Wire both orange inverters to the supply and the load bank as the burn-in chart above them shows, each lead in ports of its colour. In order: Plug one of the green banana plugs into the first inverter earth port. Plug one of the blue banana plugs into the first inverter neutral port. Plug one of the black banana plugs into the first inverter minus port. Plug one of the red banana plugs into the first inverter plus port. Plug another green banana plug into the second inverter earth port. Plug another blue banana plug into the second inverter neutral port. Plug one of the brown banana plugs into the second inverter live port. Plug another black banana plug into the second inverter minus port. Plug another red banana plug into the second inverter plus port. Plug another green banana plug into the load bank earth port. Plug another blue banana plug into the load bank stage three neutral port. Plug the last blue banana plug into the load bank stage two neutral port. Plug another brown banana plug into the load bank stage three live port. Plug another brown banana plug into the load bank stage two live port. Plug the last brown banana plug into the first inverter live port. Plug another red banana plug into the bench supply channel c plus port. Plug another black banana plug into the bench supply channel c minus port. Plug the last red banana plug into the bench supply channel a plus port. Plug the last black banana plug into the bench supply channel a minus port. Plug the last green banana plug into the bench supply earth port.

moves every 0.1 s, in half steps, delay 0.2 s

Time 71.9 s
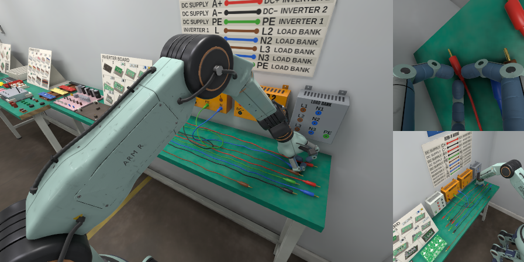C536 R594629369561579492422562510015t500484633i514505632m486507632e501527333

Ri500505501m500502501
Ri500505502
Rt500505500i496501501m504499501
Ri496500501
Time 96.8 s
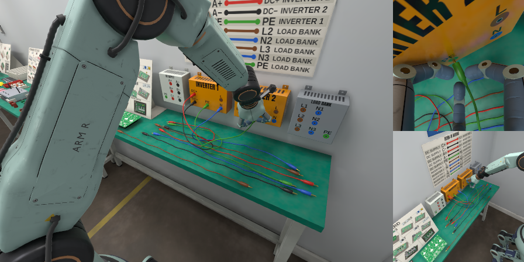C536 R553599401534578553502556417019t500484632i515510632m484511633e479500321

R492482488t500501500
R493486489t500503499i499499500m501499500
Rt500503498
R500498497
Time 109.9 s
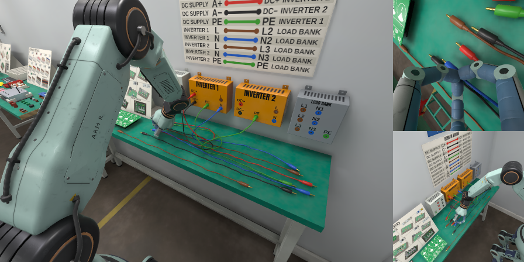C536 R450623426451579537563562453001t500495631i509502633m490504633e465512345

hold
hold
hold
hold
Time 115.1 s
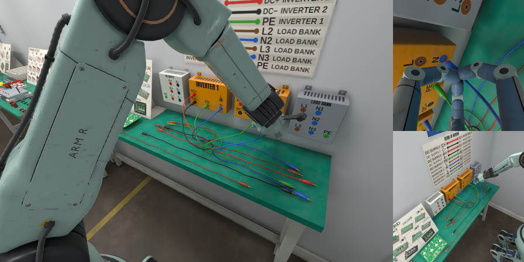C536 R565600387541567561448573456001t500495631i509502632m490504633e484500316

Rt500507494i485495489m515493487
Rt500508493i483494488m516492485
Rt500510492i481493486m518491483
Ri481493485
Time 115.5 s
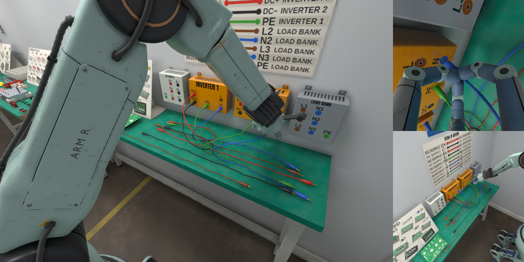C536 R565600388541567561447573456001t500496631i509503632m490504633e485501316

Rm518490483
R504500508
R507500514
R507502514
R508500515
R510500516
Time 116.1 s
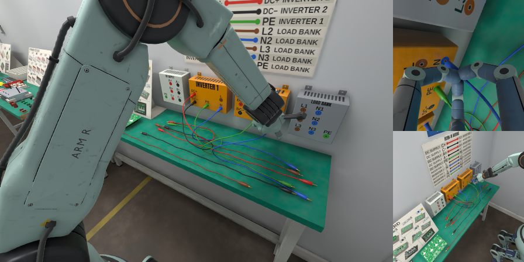C536 R566600389541567561447573456000t500496631i509503632m490505633e485501317

R510500519
R510500519i481492486
R508502515m518488482
Ri480491486m518489484
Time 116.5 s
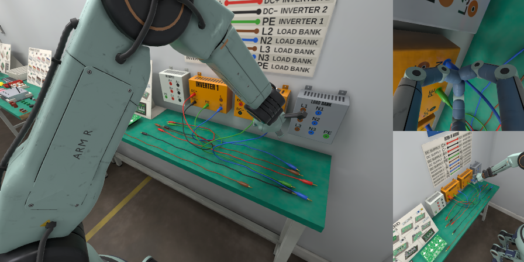C536 R567600390541567561447573456000t500497631i510503632m491506633e486502317

hold
Ri482493487m515490487
Ri482492487
hold
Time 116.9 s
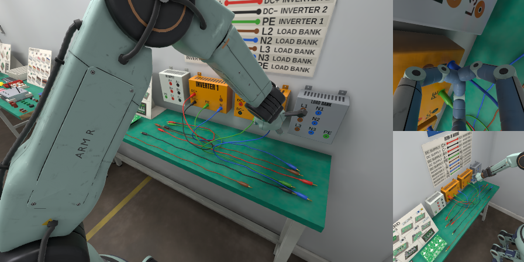C536 R567600392541567562448573456000t500497630i508502631m494505631e486502318

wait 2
R502502501
hold
Ri482493486m514491487
Rt500508492i483494486
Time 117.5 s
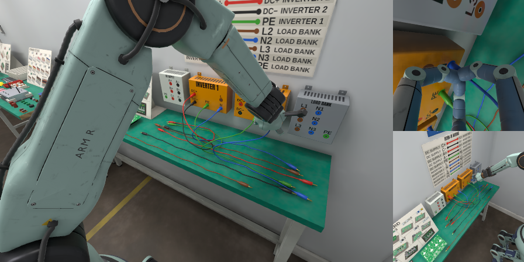C536 R567600392541567562448573456000t500496631i508502631m494505631e486502318

Rm513492487
Rt500507493i484495487m512493488
Rt500500496i491500493m506497493
Rt500491501i502506500m496503500
Rt500485503i508510503m490506503
Ri508510503
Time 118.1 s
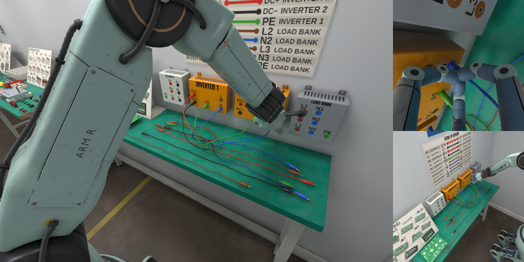C536 R568600392541567562448573456000t500495629i509501630m494505630e486502318

Ri508507504m492505503
Rt500498501i504503502m497501501
Rt500499501i500500501
R500498500t500500502i499498500m501499500
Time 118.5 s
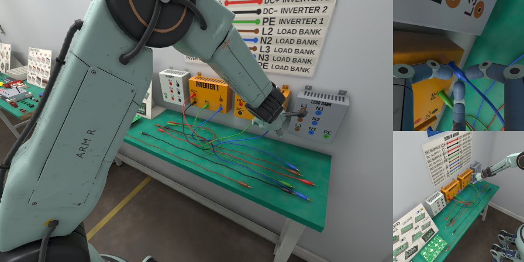C536 R568600392541567562448573456021t500483632i516511633m485510633e486502318

R497494495
R489488488i499498500m501499500
R478476482m501499500
R462466484500494497500t500500499i499499500
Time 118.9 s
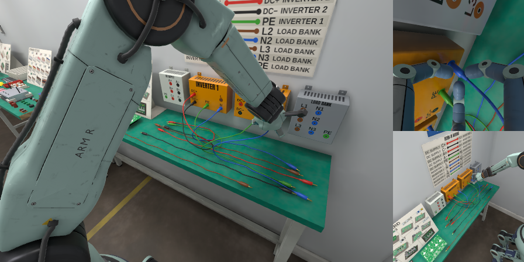C536 R567599391541567562448573456020t500483633i516510633m485510633e485502318

R431466495497478495500
R407470511494466495500t500501499m501499500
R397476524494462495500t500501500i499499500
R397482534495460496500
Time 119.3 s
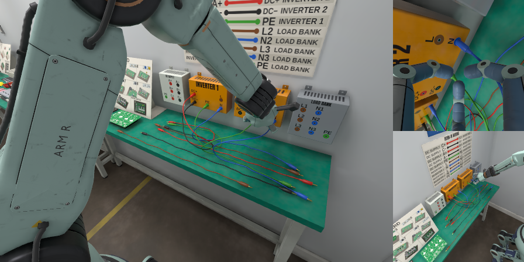C536 R555592389537567565455574449018t500483633i515509633m486509633e478496313

R396486541495458496500
R399490543495460496500
R402490546497460497500
R399490549498458496500
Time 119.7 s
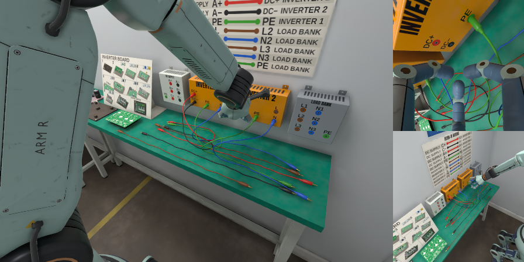C536 R532588397520568570475573436016t500484633i514508633m486508633e470491310

R401492550498458496500
R404494550498458496500
R402496552500458497500
R404500553500458497500
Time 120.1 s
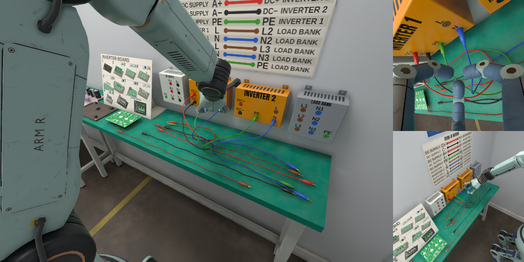C536 R510586408501570572498572430016t500484633i514508633m486508633e465490311

R406502554499458494500
R403504554499456494500
R404510553501456496500
R406516554501458496500
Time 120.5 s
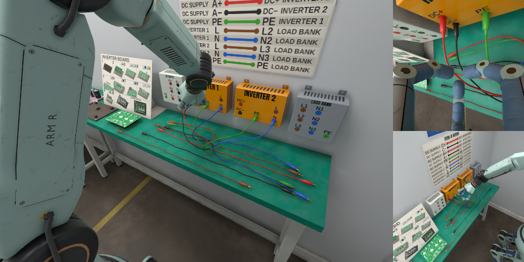C536 R489586420481571568523570433016t500484633i514508633m486508633e464491316

R408526554499458494500
R412538552498458493500
R419554550497460495500
R430570543495464496500
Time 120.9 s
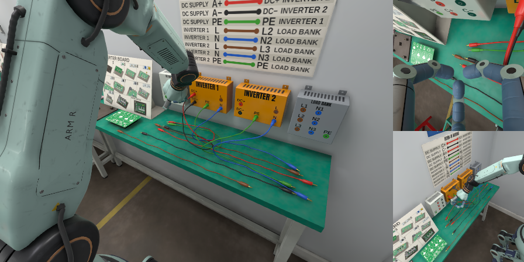C536 R467591432464573558547568444016t500484633i514508633m486508633e463497326

R443586534491470498500
R460592524490480499500
R476586514492490501500
R488574508493496502500
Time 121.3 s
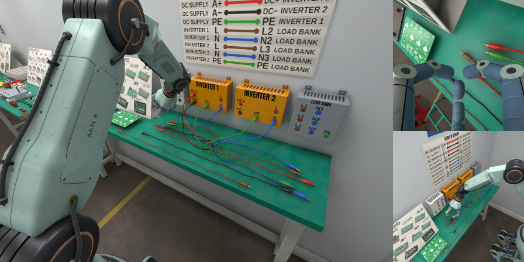C536 R453608440453577543562563454016t500484633i514508633m486508633e463509342

R495554503493500502500
R499534502
R499516502
R500504500500500500500
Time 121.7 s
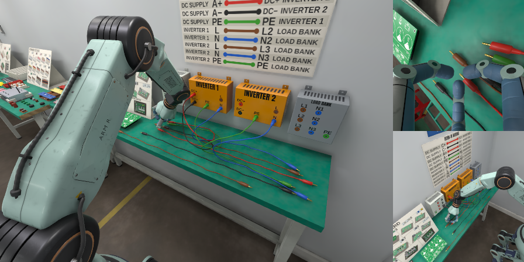C536 R450622442451579537563561452016t500484633i514508633m486508633e464520351

hold
hold
R490504509500498500500t500497500i503502500m497501500
R479508519500496500500
R476512522500496500500
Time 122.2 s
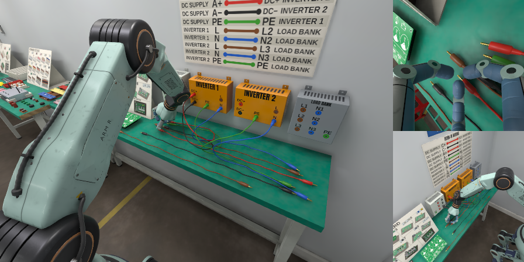C536 R450624442451579537563561452016t500484633i514508633m486508633e464521352

R478514521502496501500
R484514513
R491518505
R496516505
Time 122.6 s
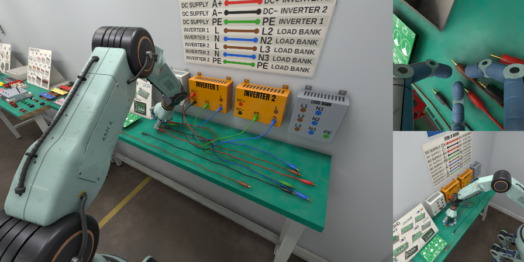C536 R446626446450579536564562454022t500481633i517510633m484509633e463525356

R499514502
R500510500
Ri500501500
Rm500501500
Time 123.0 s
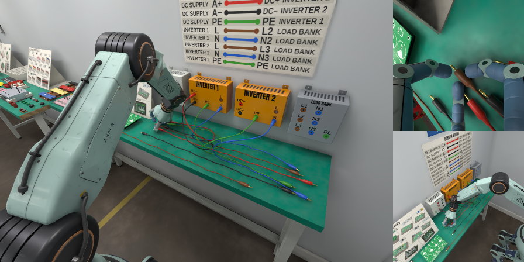C536 R444629447450578536564562454022t500481633i517509633m484509633e462528357

Rt500506500i495499500m505498500
Rt500505500
Rt500505500
Rt500504500i496499500m504498500
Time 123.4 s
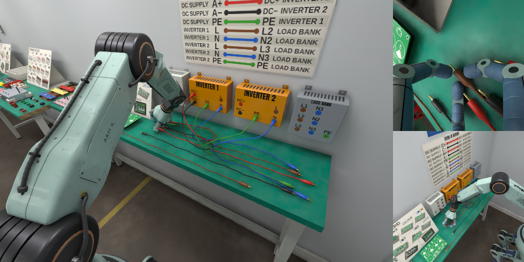C536 R444629447450579536564562454017t500484633i515507632m485508633e462528357

Rt500503498i496499497m504498497
Rt500506495i490496493m510495493
Rt500509493i485493488m515493488
Rt500505496i487495491m512495490
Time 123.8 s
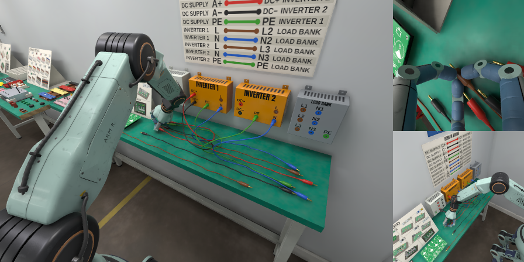C536 R445629447450579536564562454010t500489632i513505632m488505633e462528357

Rt500503499i486495490m514495489
Rt500501501i486496490
Rt500500502
hold
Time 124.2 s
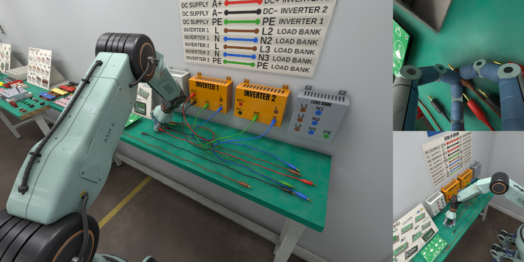C536 R444630447450578536564562454006t500493627i512504632m488504632e462528357

Rt500499503i485497490m515496489
R497498500
R494494501i485498490
R489494504
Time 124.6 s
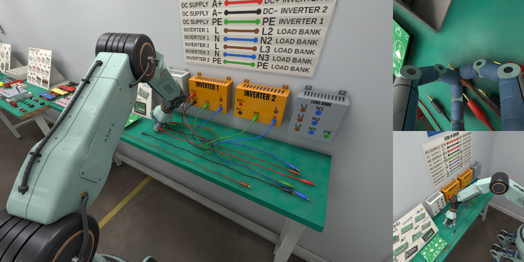C536 R444630447450578536564562454006t500493627i512504632m488505632e462528357

R483496504t500499502i486499490m513496490
R482500503t500499502m513497490
R482502503i491498493m510497493
R489502501t500500501i496500498m504499498
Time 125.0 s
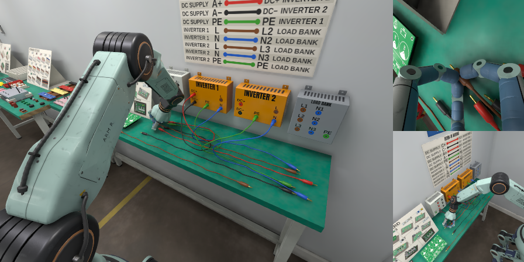C536 R441629448449578536564562454007t500492629i512504632m488505632e461527357

R494502501t500500499i501500500m499500500
Rt500497499i503502500m497502500
Rt500495500i504502500m496502500
Rt500495500i503502500m497502500
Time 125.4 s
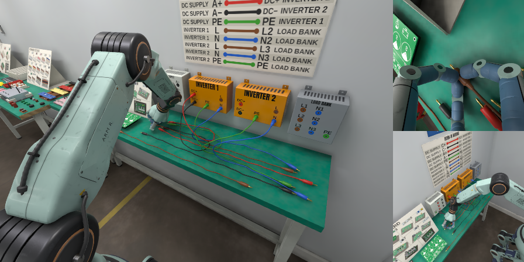C536 R439629448449578536564562454008t500492629i513504632m488505632e460527358

Rt500495502i501503500m498502500
Rt500496502
Rt500496502
R500498500t500498502i500501501
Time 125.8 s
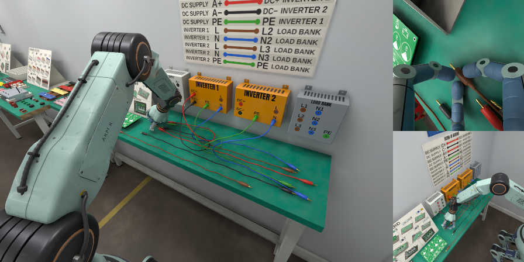C536 R439629448449578536564562454017t500485630i516507632m484508632e460527358

R503494500i500501500m501501500
R507486495t500503499i496499498m504499498
R513478490t500506497i492497495m508496495
R524474484t500501499i498499499m502499499
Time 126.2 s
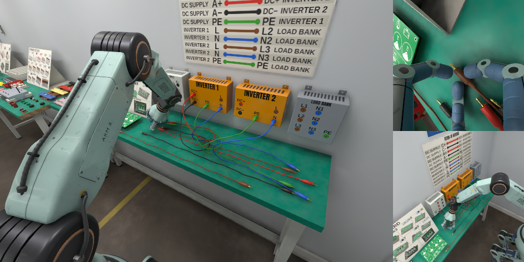C536 R440628448449578536564562454019t500483632i515508632m484509632e460527358

R531476479t500503499i496498498m504498498
R524486484t500497502i503502503m497502503
R512496492t500498502
hold
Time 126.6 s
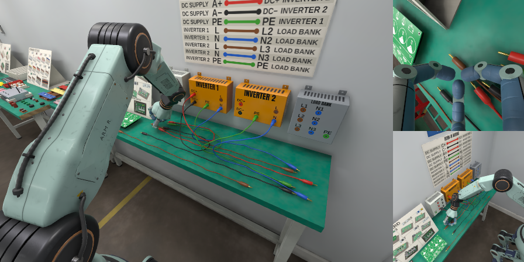C536 R445623444450578536564562454010t500487631i510506630m489506630e462523354

hold
Ri501500501
hold
R499502502
R492512506
R487524510
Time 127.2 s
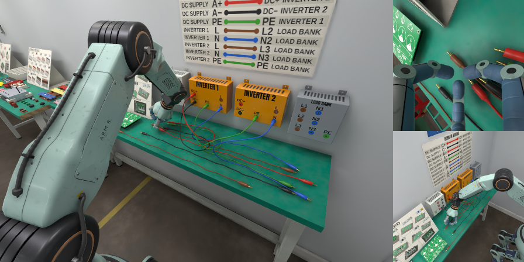C536 R446623443449578536564562454016t500484633i514508633m487508632e463522354

R488526511
R492522506
R496518502
R499514502
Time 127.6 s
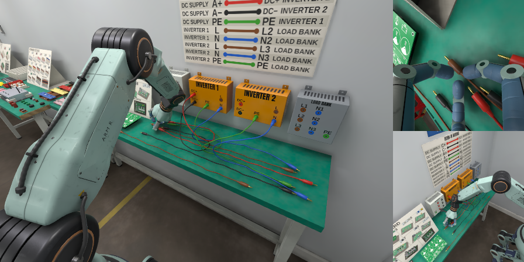C536 R444628445449578536564562454016t500484633i514508633m487508632e462525356

R500510500
hold
Rt500505500i496499501m504499501
hold
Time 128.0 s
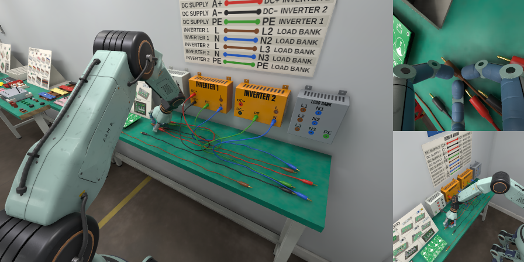C536 R444629446450578536564562454015t500484633i513506632m486507632e462527357

Rt500505500
Rt500505500i495499500m505499500
R497506500t500499500i495499500m505498500
Ri495498500m501500500
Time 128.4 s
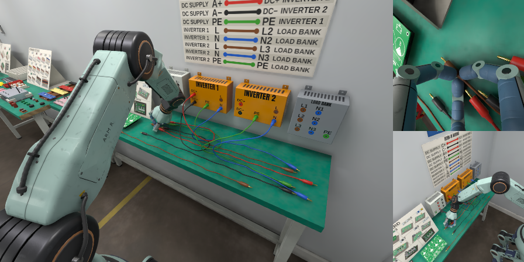C536 R443630446450579536564562454007t500488632i510504633m489505633e462527357

Rt500502498i495498496m505498496
Rt500505498i494498495m506498495
Rt500506497i494498494
Ri493497494m508497494
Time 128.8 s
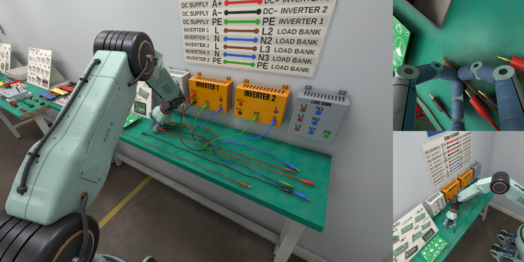C536 R443630446450578536564562454005t500488632i508503634m490504633e462527357

Rt500505498m509496494
Ri491496493m509496493
Rt500504499i490497493m510496493
Rt500504498i490496492m511496492
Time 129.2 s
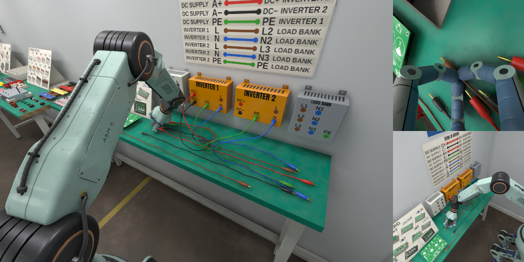C536 R443630446450578536564562454002t500492630i508503633m490504633e462527357

Rt500505498i489496492m511495492
Rt500505497i488495491m512495491
hold
Rt500506497i487494490m514494490
R499500502t500507496i486494488m514494489
R499494502
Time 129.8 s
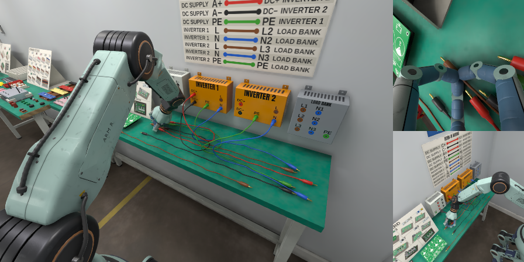C536 R443630446450579536564562454002t500493630i508503633m491504633e462527357

R500486500t500508495i484493487m516493487
R500480500
R500476500t500508495i483491486m517492486
R500472500t500509494i482491485m518491485
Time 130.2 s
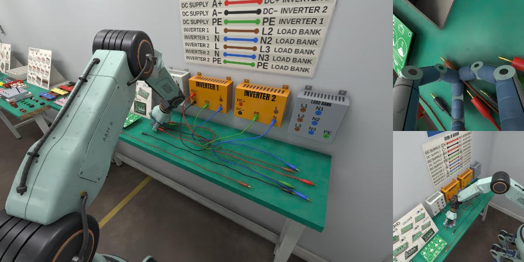C536 R443628446450578536564562454001t500493630i508504633m491504633e462526356

R500478500
R500490500t500510493i481490483m519491483
R500498500
hold
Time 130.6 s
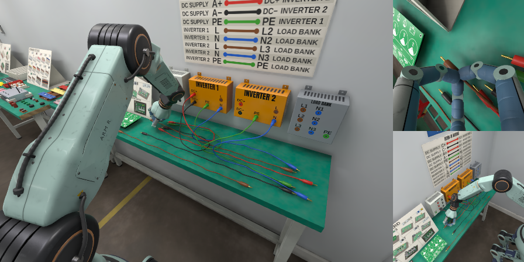C536 R443623446449578536564562454001t500494630i508504633m491504633e461523355

hold
hold
hold
hold
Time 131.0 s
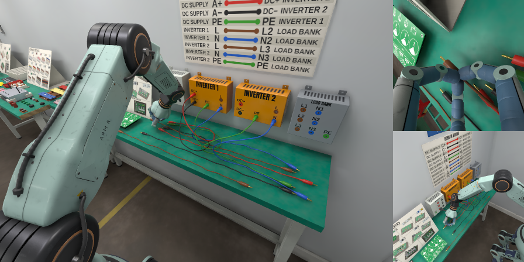C536 R443623446449578536564562454000t500494630i508504633m491504633e461523354

Rm519491483
hold
R501490498
R502468494501500498500
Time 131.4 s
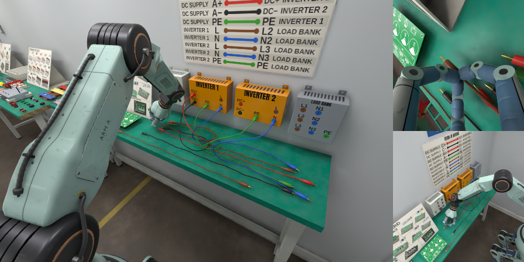C536 R443623446449578536564562454000t500494630i508503633m491504633e461523355

R512444486504504498500
R530420476504514498500
R548410467503522497500
R563414459500526497500
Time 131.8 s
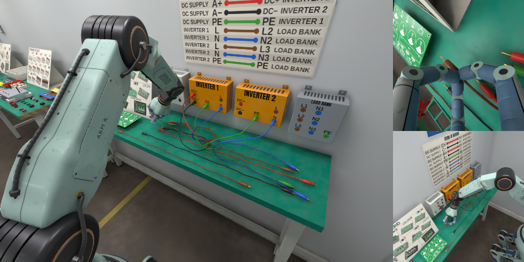C536 R444618445450578537564562455000t500494630i508503633m491504633e461518351

R574426455498530499500
R581434453498532499500
R583442450498534499500
R588450448498534499500
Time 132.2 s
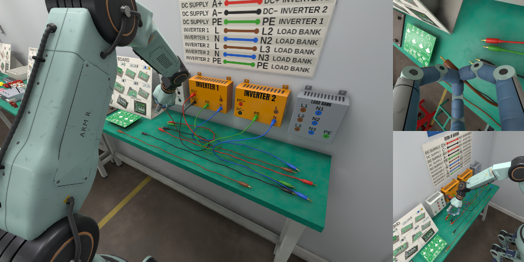C536 R458598436460578548555562444000t500494630i508503633m491504633e462503336

R593456447497534497500
R593464447497534497500
R596468447500536497500
R596472447500536497500
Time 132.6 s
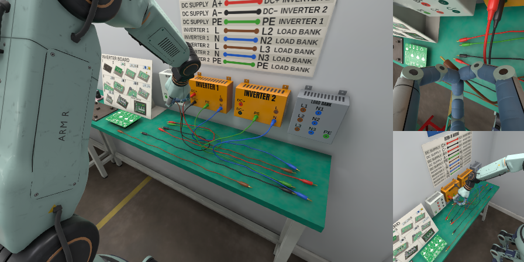C536 R477587424474579556539562431000t500494630i508504634m491504633e462494322

R597476446498538499500
R599482447498538499500
R599486447498538499500
R600490448498538499500
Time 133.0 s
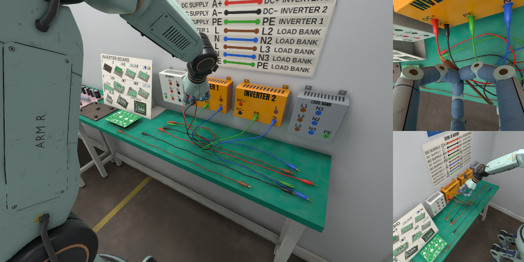C536 R498580412491579561519561423000t500494630i508504634m491504634e462489312

R602494449498536499500
R601498451498536499500
R602504449500538500500
R602508452500538500500
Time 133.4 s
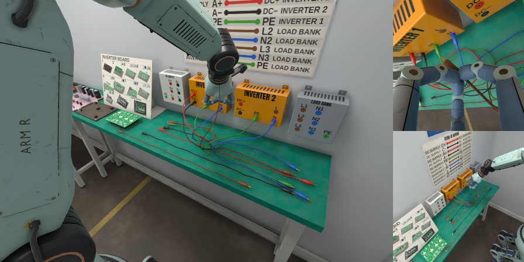C536 R521577400508579561497561421000t500494630i508504634m491504634e463488307

R604512454500538500500
R603520458500538503500
R601528467500536503500
R586536478500530503500
